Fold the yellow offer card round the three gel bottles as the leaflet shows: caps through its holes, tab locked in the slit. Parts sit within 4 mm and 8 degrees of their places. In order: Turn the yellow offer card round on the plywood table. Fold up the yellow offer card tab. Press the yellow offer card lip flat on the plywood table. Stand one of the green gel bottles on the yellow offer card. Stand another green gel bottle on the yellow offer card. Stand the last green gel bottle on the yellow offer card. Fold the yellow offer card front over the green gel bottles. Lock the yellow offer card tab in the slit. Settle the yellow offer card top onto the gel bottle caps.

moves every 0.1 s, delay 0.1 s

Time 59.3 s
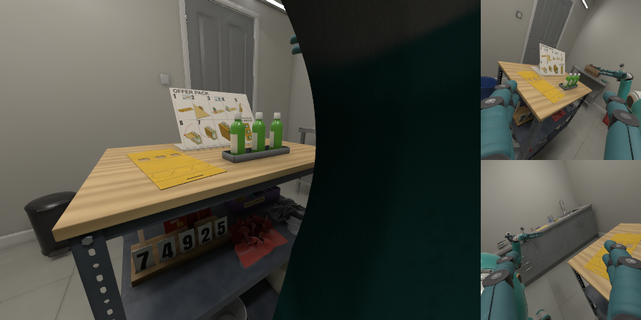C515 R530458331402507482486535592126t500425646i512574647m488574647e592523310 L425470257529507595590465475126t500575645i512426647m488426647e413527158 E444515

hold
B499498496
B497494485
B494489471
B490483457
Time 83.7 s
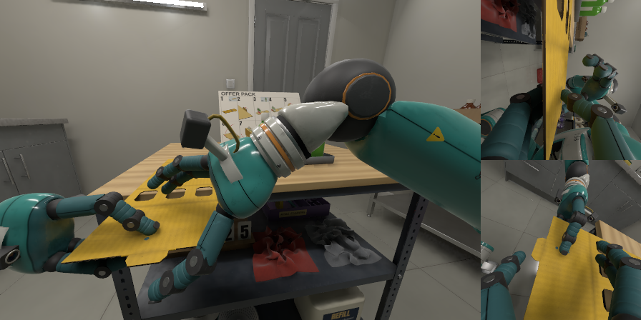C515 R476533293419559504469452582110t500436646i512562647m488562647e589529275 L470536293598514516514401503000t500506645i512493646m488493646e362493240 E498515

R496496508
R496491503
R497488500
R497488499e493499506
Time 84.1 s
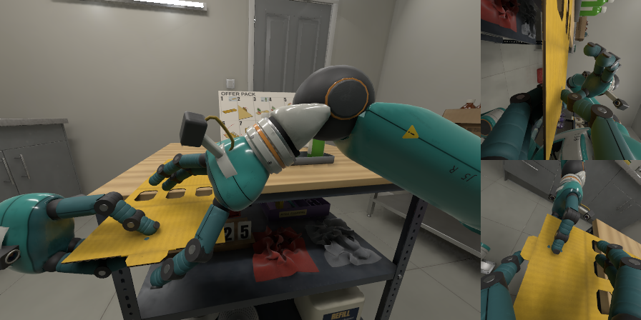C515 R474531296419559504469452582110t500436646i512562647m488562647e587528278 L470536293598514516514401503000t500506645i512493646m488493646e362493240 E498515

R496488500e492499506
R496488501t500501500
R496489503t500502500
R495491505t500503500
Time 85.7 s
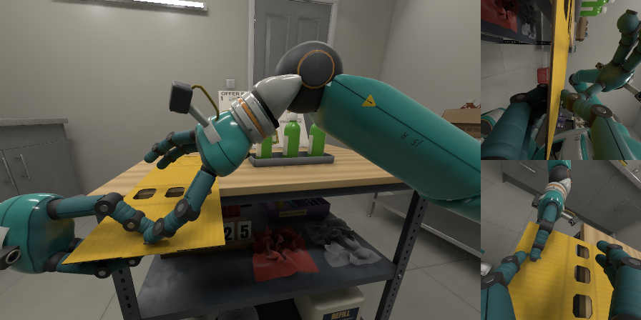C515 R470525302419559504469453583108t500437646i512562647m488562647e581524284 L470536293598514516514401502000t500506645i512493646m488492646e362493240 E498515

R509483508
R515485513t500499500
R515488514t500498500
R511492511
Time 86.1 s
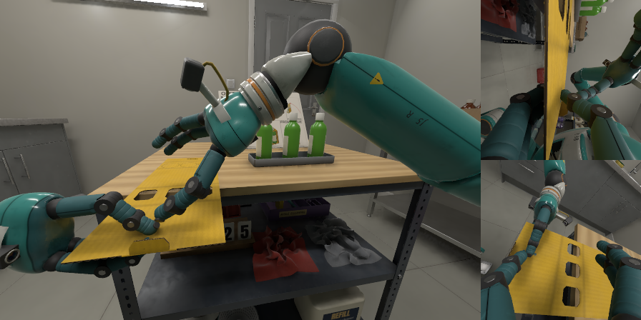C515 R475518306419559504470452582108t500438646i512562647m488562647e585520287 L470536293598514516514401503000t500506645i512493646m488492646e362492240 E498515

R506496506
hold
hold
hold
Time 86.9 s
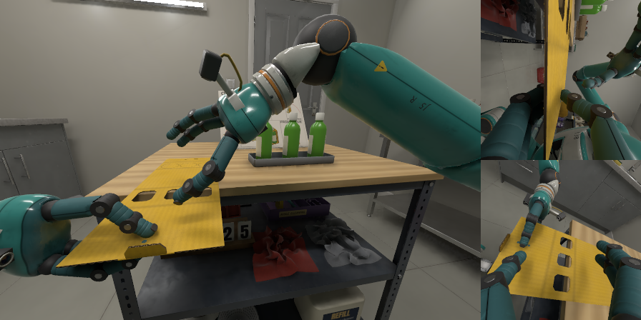C515 R477515310420560504471455585101t500441646i512559647m488559647e585517289 L469536290598514514514401502000t500506645i512493646m488492646e361491239 E498515

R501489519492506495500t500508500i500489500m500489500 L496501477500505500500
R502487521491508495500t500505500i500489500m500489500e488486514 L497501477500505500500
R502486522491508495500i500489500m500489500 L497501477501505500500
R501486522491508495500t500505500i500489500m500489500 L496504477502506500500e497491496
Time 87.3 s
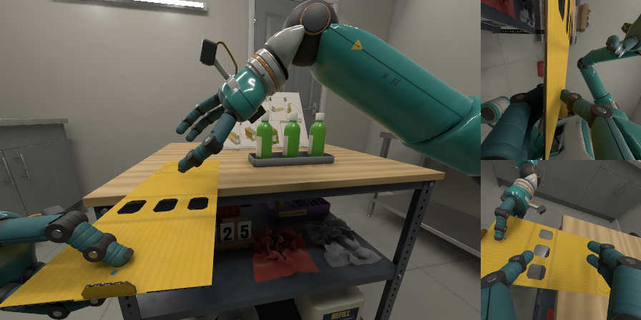C515 R478510319425566504478469592078t500450646i512545647m488545647e581511295 L467536280599514508514401501000t500506645i512493646m488492646e360488235 E498515

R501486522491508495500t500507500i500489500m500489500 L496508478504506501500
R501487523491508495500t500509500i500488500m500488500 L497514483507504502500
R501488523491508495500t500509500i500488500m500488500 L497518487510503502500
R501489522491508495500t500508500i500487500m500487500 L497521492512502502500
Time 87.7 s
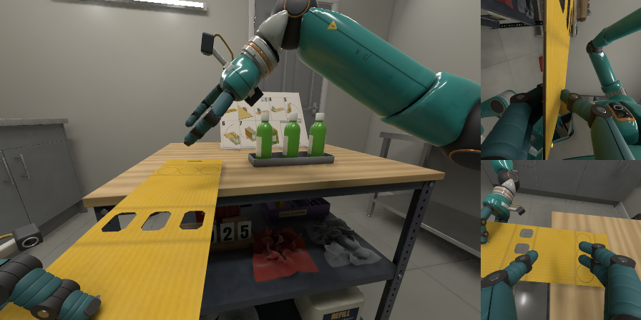C515 R479505329430572503488483598056t500459646i512532647m488532647e576503301 L466541272599515503516402490000t500506645i512493646m488492646e360489233 E498515

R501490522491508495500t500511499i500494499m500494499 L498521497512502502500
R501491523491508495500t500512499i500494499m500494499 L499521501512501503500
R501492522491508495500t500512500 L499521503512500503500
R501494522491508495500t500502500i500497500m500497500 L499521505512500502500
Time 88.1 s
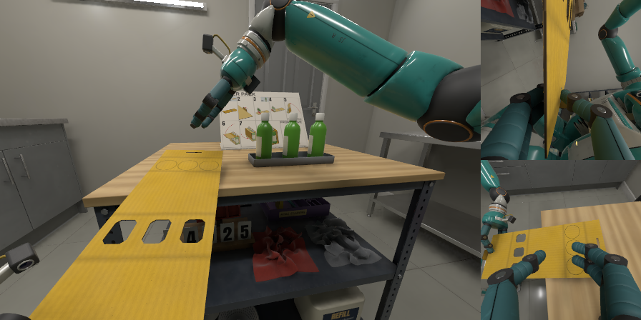C515 R479501339436577501499498600035t500472645i512523646m488523646e571495305 L465550272598518505518406472000t500506645i512493646m488492646e361496230 E498515

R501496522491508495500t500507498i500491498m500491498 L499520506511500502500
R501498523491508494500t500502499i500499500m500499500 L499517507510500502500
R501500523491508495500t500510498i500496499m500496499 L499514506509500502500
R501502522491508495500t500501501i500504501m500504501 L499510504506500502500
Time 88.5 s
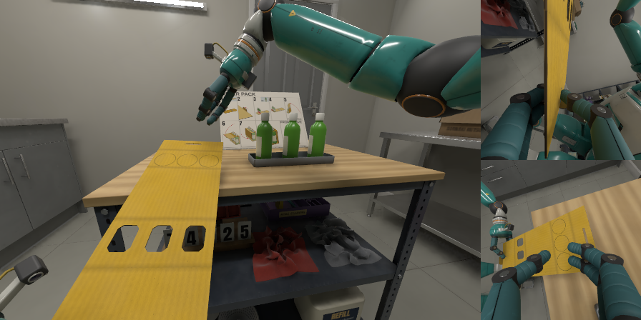C515 R480500348442581497511511599025t500477644i512519646m488519646e564487308 L465558274598519507520412458000t500506645i512493646m488492646e363503229 E498515

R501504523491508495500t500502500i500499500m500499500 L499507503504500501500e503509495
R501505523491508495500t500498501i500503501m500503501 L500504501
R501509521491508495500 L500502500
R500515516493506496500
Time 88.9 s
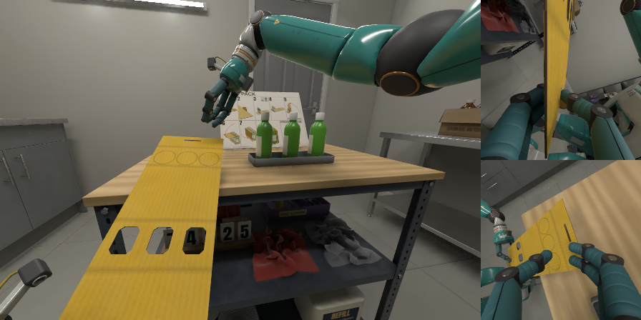C515 R481502358447584492523524594026t500478645i512521646m488521646e556480310 L465560275598519508521413454000t500506645i512493646m488492646e364505227 E498515

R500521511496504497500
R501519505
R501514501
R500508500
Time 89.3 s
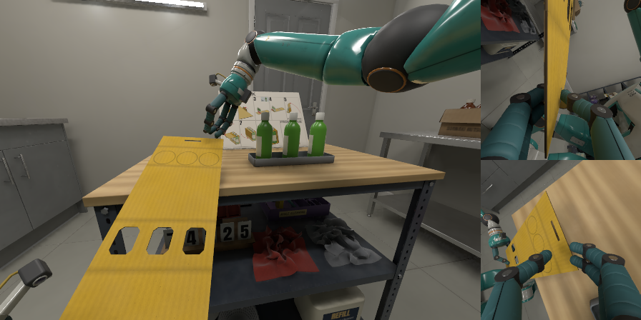C515 R481509361449585490527527592027t500478645i512521646m488521646e554481309 L465560275598520508521413455000t500506645i512493646m488492646e364505227 E498515

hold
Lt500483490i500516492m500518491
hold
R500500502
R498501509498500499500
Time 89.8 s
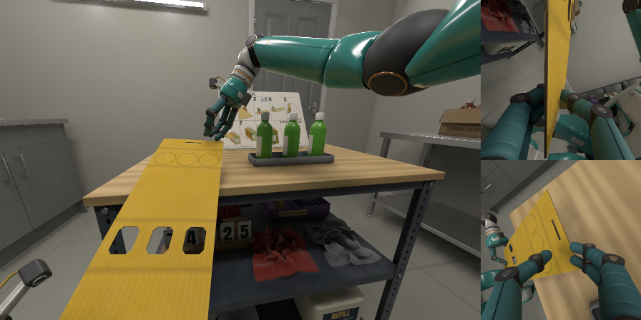C515 R481510361449585491527527592027t500478645i512521646m488521646e553481309 L465560275598520508521413455000t500506644i512493646m488492646e364505227 E498515

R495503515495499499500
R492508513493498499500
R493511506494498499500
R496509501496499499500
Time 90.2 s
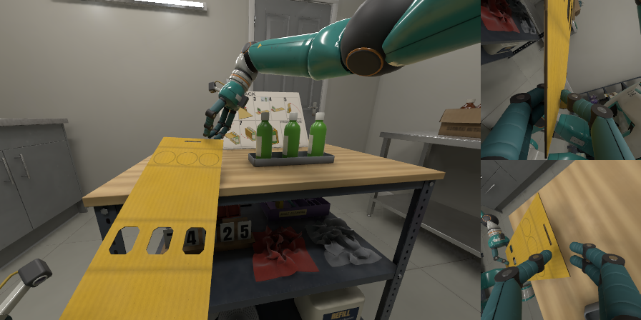C515 R479512366450585483526533591027t500478645i512521647m488521647e537471308 L465560275598520508521413455000t500506644i512493646m488493646e364505227 E498515

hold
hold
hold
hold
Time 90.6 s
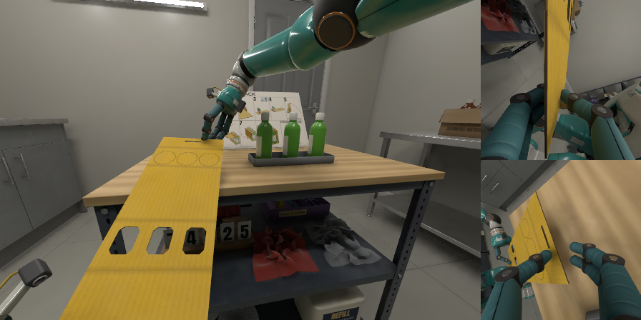C515 R478514366450585481526535590027t500478645i512521647m488521647e533468307 L465560275598520508521413455000t500506644i512493646m488493646e364505227 E498515

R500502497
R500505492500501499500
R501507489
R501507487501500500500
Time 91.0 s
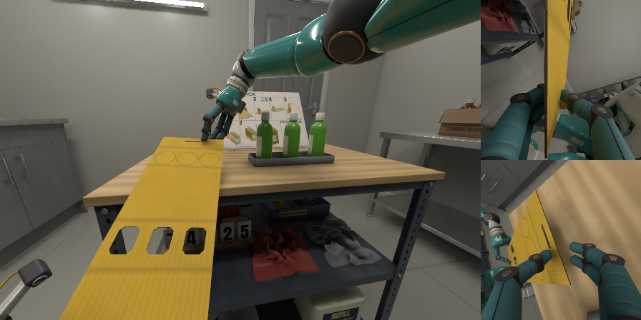C515 R479515364451585481527535590027t500478645i512521647m488521647e542476309 L465560275598520508521413455000t500506644i512493646m488493646e364505228 E498515

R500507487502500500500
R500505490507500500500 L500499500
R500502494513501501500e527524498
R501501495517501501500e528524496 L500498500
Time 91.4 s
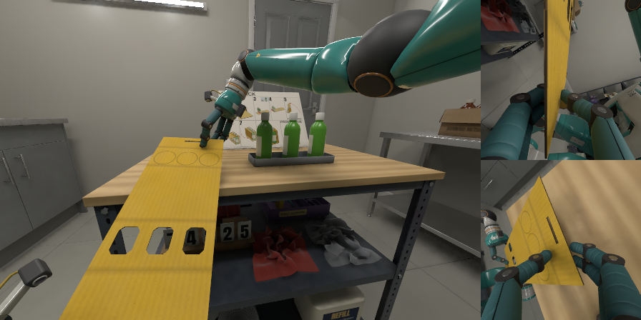C515 R478518359452587488527527592027t500478645i512521647m488521647e553486308 L465559275598520508521413455000t500506644i512493646m488493646e364505227 E498515

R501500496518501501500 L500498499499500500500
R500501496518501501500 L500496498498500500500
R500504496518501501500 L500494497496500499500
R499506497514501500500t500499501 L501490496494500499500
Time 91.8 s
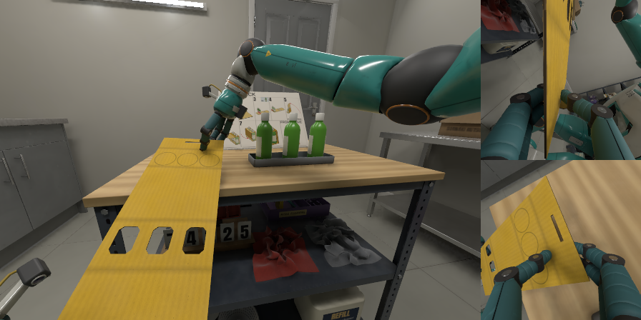C515 R479519358451586512528502596028t500477645i512522647m488522647e563494306 L465558274598520507521412457000t500506644i512493646m488493646e364503227 E498515

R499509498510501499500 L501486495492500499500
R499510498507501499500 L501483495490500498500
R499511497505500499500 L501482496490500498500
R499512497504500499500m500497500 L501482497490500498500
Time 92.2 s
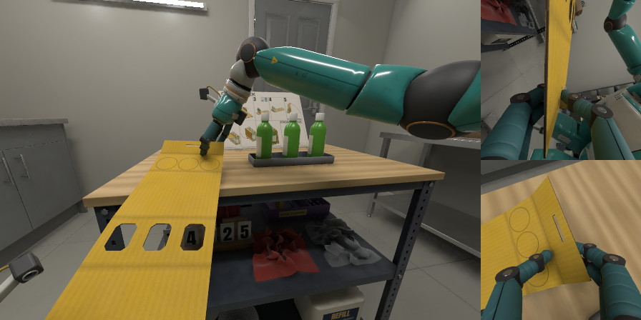C515 R478521357452584525529488595029t500478645i512523647m488524647e566497305 L465552272598518505519407468000t500506644i512493646m488493646e362498228 E498515

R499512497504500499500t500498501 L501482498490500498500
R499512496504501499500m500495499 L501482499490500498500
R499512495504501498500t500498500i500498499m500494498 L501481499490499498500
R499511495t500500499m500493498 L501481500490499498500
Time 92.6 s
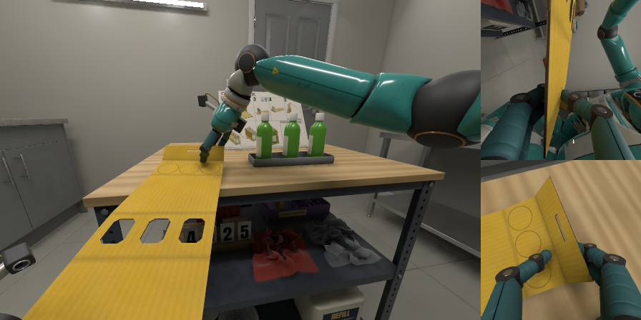C515 R478526356453583531530482594031t500476646i512523647m488526647e568500304 L465545270599517502517403482000t500506644i512493646m488493646e360492230 E498515

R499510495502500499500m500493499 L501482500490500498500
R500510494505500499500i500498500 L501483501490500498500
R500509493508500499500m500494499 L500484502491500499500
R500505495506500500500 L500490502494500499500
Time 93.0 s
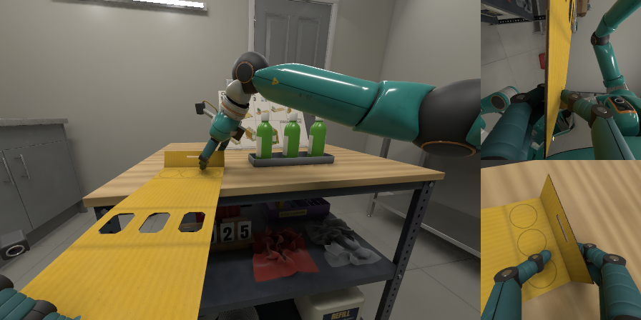C515 R478530354455581536529475592028t500477645i512522646m488522647e570502302 L466538269599515500515401496000t500506644i512493646m488493646e359486231 E498515

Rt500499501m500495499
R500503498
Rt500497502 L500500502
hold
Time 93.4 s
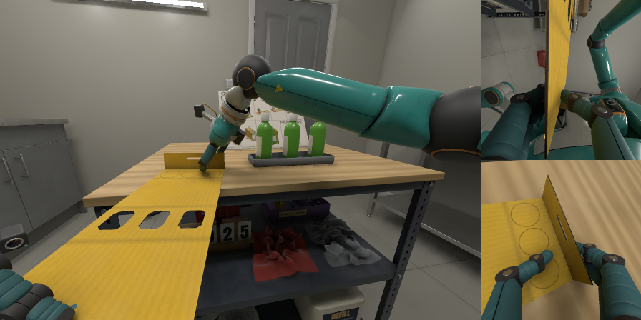C515 R478530354454579540529471591026t500479645i512522647m488523647e571503302 L466536269599514499514401500000t500506644i512493646m488493646e359485232 E498515

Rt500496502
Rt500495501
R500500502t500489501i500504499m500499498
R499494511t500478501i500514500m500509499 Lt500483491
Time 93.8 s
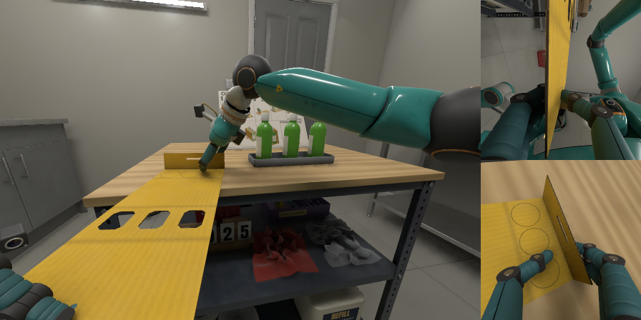C515 R478530354454580540529471591027t500478645i512523647m488522647e571503302 L466536269599514499514401500000t500506644i512493646m488493646e359485232 E498515

R499484517t500467499i500525499m500521499
R501471516t500461496i500527500m500532499
R506461512t500482499i500518500m500528499e497480508
R515456508499501501500t500498500m500513500
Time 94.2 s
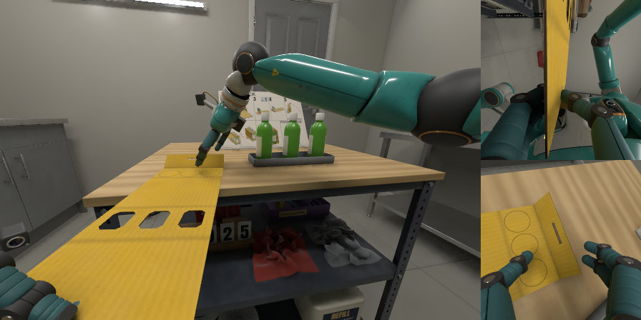C515 R479519360454580539529472591093t500440644i512549647m488551646e568496305 L466536270599514499514401500000t500506645i512493646m488493646e359486232 E498515

R523454505499501503500m500502501
R528453504499500503500t500505501
R530454504498500503500
R532455505498501504500m500499500
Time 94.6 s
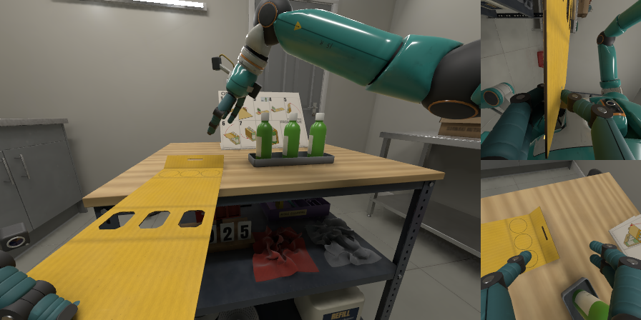C515 R490499362451579538531475592089t500446645i512552647m488553647e576487306 L466536270599514499514401500000t500506645i512493646m488493646e359486232 E498515

R534458506498501504500t500501500
R540464506498500505500e522488496
R544471507498500505500
R550481508497501506500
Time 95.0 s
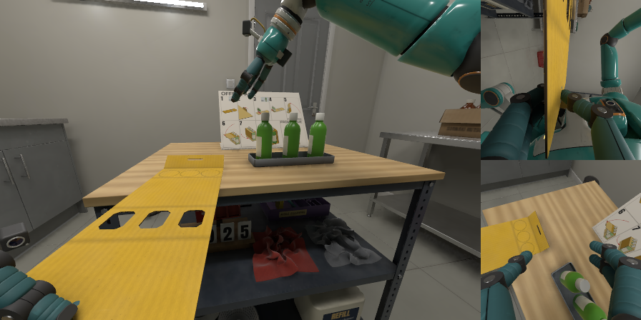C515 R507483364446576537533479592088t500447645i512552647m488552647e586481304 L466536270599514499514401500000t500506645i512493646m488493646e359486232 E498515

R553488508497501506500
R554495508497501506500
R555499509497501507500
R554502508497501507500
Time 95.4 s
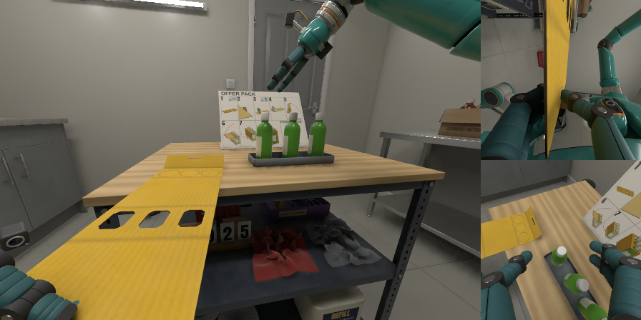C515 R530479368439572534537487592088t500447645i512552647m488552647e599481298 L465536270599514499514401500000t500506645i512493646m488493646e359485232 E498515

R554506508498501506500
R554511508498501506500e519509485
R551517508497501506500
R548525507497501506500
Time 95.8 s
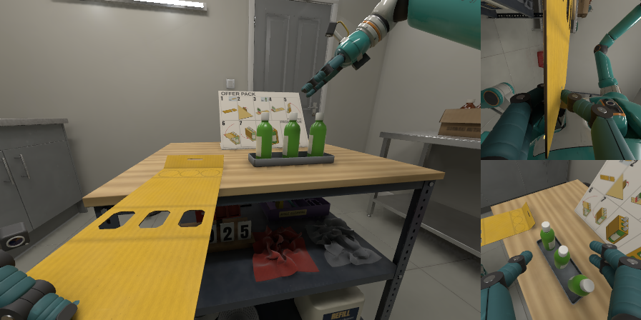C515 R553483371433567533539494592088t500447645i512552647m488552647e608485291 L466536270599514499514401500000t500506645i512493646m488493646e359485232 E498515

R544531507498501505500
R539535506498501504500
R534534505498500504500
R525528503499500503500
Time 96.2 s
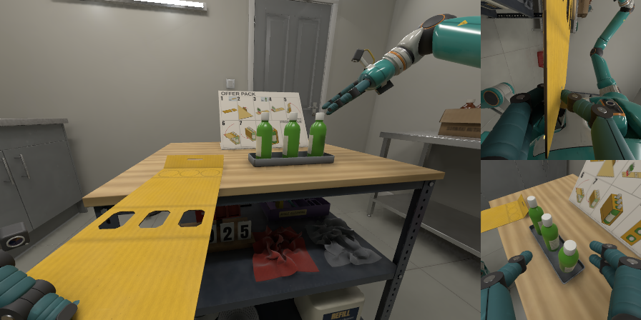C515 R570497373429563531540499592088t500447645i512552647m488552647e612490286 L466536270599514499514401500000t500506645i512493646m488493646e359485232 E498515

R516518502
R507508501500501500500
hold
hold
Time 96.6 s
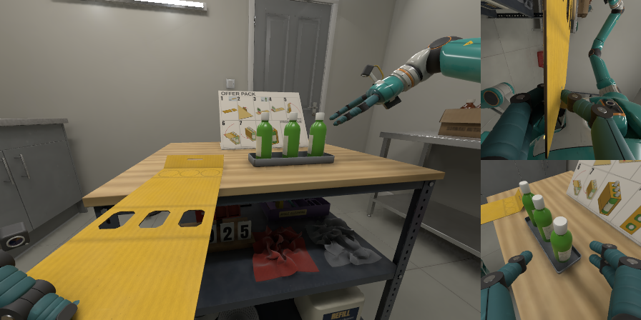C515 R574502374428562532540500592088t500447645i512552647m488552647e612491285 L465536270599514499514401500000t500506645i512493646m488493646e359485232 E498515

R500500500
hold
R498503502t500505500i500495500m500495500
R491511505t500511500i500488500m500489500
R484518509t500511500m500489500
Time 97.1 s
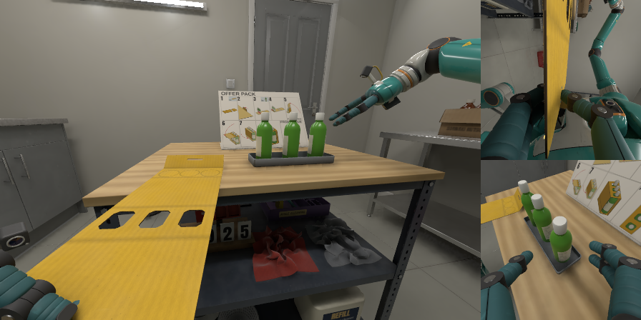C515 R573503375428562532540500591079t500452645i512547647m488548647e611492286 L466536270599514499514401500000t500506645i512493646m488493646e359485232 E498515

R479521510t500508500i500488500m500488500
R479518509t500505500i500488500m500488500
R482516508t500504500i500488500m500488500
R487511506t500509500i500488500m500488500
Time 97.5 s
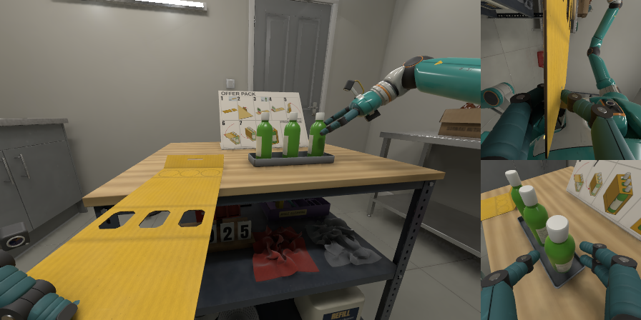C515 R564511379428562532540500592056t500460645i512533647m488534647e607496288 L466536270599514499514401500000t500506645i512493646m488493646e359485232 E498515

R493506503500500500500t500512500i500495500m500489500
Rt500512500i500494500m500494500 Lt500484492i500516492
Rt500501499i500498499m500498499
Rt500505498i500493498m500492497
Rt500512496i500488496m500487496
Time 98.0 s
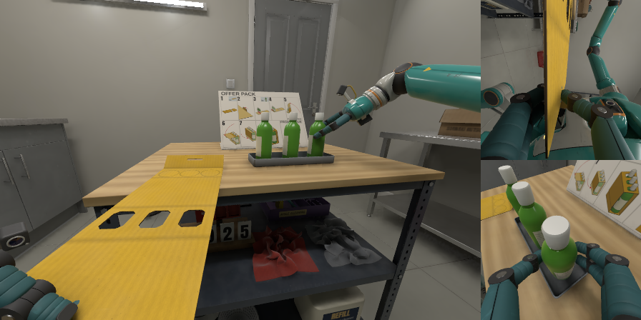C515 R563513379428562532540500592044t500467646i512527647m488528647e605496289 L466536270599514499514401500000t500506645i512493646m488493646e359485232 E498515

Rt500516496i500488497m500487497
Rt500517496i500488497m500487497
Rm500486497
hold
R500499500
R500495500
